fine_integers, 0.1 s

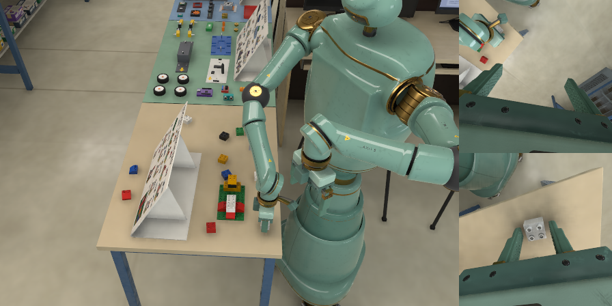R 397 80 20, 0 0 -100, 59 81 0, 47. L 411 269 375, 0 0 -100, 0 100 0, 110. Base. Camera 922 790 1213, -34 -63 -70, -88 47 0
39716,8031,2003,9725,29840,-45,4653,41120,26888,37495,-12,31370,46,11000,0,0,0

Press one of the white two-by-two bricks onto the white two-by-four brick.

39757,8036,1958,9723,29835,-37,1953,41119,26873,37495,-11,31372,49,11000,-1,0,-4
